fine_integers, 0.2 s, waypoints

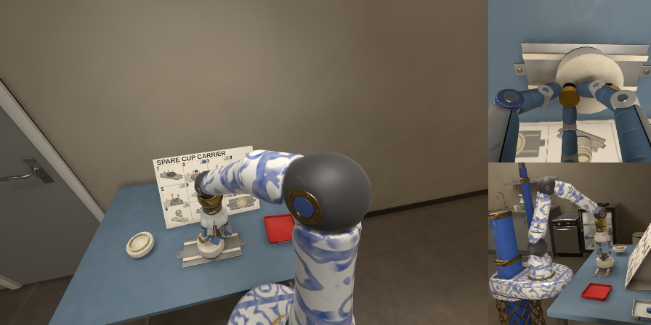R 378 187 95, 0 0 -100, 43 90 0, 23, tips 0 -20 146, 17 9 147, -17 10 146. Base. Camera 26 139 678, 79 -11 -60, -14 -99 0
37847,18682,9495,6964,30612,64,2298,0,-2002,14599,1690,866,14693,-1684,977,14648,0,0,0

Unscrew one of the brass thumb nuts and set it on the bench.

37836,18593,9572,6697,30672,63,536,0,-502,13999,-110,-34,13693,16,-23,13748,6,-20,1
